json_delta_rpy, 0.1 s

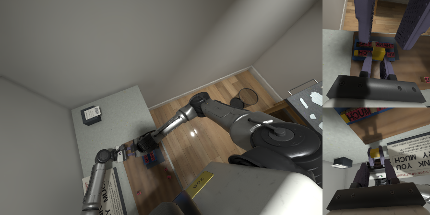R 324 67 211, 24 51 -82, -90 43 0, 40. L 338 95 146, -35 -74 -57, -91 42 0, 23. Base. Head -40 69. Camera 203 -36 965, 28 -23 -93, -64 -77 0

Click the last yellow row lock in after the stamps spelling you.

{"right": {"position": {"x": 2.5, "y": 5.5, "z": -8.5}, "rotation": {"roll": -0.3, "pitch": 0.2, "yaw": 0.0}}, "left": {"grip": 0.01}}
